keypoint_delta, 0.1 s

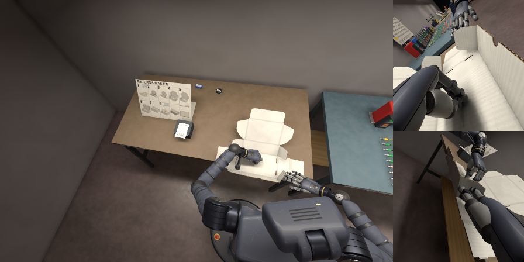R 497 1175 182, -25 95 18, -77 -30 56, 29, tips 55 104 75, 27 143 96, 4 153 103, -17 145 97, -40 123 85. L 274 1167 343, 26 97 -3, -95 26 15, 0, tips 11 -47 121, 23 -47 125, 4 -56 126, -12 -51 121, -28 -53 109. Base. Camera 2022, -9 89 45, 99 10 0

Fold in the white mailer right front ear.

R503496517499502497486498492t500500500i500500501m499502497r500500501l500500500 L499511499491501499500499498t502501500i501497502m500502500r500500500l500500500 B500500500
